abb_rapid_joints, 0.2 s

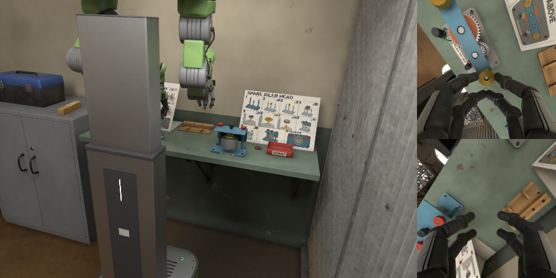R joints -10 -7 55 68 111 158 78, 494 -122 203, 0 0 -100, 72 69 0, 39, tips 18 -28 146, 18 28 146, -18 27 146, -18 -27 146. L joints -16 -36 68 74 131 133 -62, 394 108 139, 0 0 -100, 87 -49 0, 24, tips 19 19 146, 18 -21 146, -18 -6 146, -18 5 146. Torso joints 838. Base. Camera -987 -561 626, 89 25 -37, 28 -96 4
T_ROB_R: MoveAbsJ [-10.5,-6.6,54.9,68.1,111.1,158.0,77.9], vmax, fine, tool0;
T_ROB_R: g_MoveTo 39.5;
T_ROB_R: Set_thumb [18.3,-27.8,146.3];
T_ROB_R: Set_index [18.4,27.6,146.1];
T_ROB_R: Set_middle [-18.4,27.0,146.5];
T_ROB_R: Set_ring [-18.4,-27.3,146.4];
T_ROB_L: MoveAbsJ [-16.0,-36.2,68.1,73.6,131.0,133.2,-62.3], vmax, fine, tool0;
T_ROB_L: g_MoveTo 24.0;
T_ROB_L: Set_thumb [18.6,19.3,146.3];
T_ROB_L: Set_index [18.4,-20.7,146.1];
T_ROB_L: Set_middle [-18.4,-5.9,145.9];
T_ROB_L: Set_ring [-18.4,5.2,146.4];
Set_torso [837.9];
Set_base [0.0,0.0,0.0];

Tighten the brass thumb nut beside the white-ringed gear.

T_ROB_R: MoveAbsJ [-10.4,-6.7,55.0,68.2,111.1,158.1,77.9], vmax, fine, tool0;
T_ROB_R: g_MoveTo 39.1;
T_ROB_R: Set_thumb [18.2,-27.3,146.3];
T_ROB_R: Set_index [18.4,27.2,146.1];
T_ROB_R: Set_middle [-18.4,26.6,145.9];
T_ROB_R: Set_ring [-18.4,-26.6,146.4];
T_ROB_L: MoveAbsJ [-16.0,-36.7,68.5,73.6,131.1,133.1,-64.1], vmax, fine, tool0;
T_ROB_L: g_MoveTo 7.1;
T_ROB_L: Set_thumb [18.6,-5.1,135.3];
T_ROB_L: Set_index [18.4,12.6,129.3];
T_ROB_L: Set_middle [-18.4,26.7,124.3];
T_ROB_L: Set_ring [-18.4,-28.3,124.0];
Set_base [-0.1,0.0,0.0];
